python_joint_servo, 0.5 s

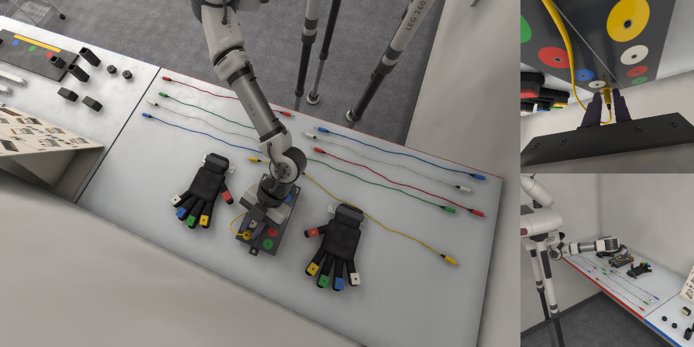R joints 41 100 -112 105 44 -58 92, 879 38 906, 70 -10 -71, 12 99 -2, 21. Torso joints 676. Base. Camera 873 119 1534, -21 -21 -95, -50 86 -7
arm.servo_j([0.722, 1.749, -1.956, 1.832, 0.770, -1.020, 1.604])
arm.gripper.move(0.021)
torso.move(0.676)
base.move(0.000, 0.000, 0.000)

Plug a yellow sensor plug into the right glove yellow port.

arm.servo_j([0.882, 1.887, -1.823, 1.947, 1.199, -0.903, 1.139])
